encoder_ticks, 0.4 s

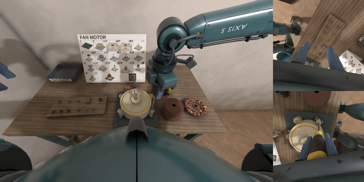R joints 117 30 -107 120 -70 76 -25, 346 -76 196, 0 1 -100, -94 -33 0, 29. L joints 132 85 -101 119 -71 115 -33, 311 389 296, 0 0 -100, 94 34 0, 44. Torso joints 389. Base. Head 0 50. Camera 106 0 492, 64 0 -77, 0 -100 0
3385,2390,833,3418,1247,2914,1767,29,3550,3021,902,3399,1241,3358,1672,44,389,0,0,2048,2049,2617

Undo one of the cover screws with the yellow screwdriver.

3454,2368,761,3416,1288,2855,2366,0,3551,3020,902,3398,1242,3359,1672,44,388,0,0,2048,2049,2616
